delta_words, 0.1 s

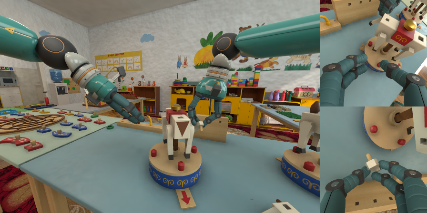R 136 131 370, -22 97 9, -95 -23 21, 7, tips 0 -14 145, 12 17 147, -12 3 145. L -66 98 316, 70 70 17, 45 -24 -86, 22, tips 0 20 145, 12 -19 146, -12 -19 147. Base. Head 6 12. Camera 251, 0 21 98, 100 0 0

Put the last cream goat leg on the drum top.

R left 5 up 4 near 5 tipnear 8 cw 18 tipleft 6 close 7t500504498i500493498m500500500 L right 0 open 1t500500500i500500500m500501500 B500500500
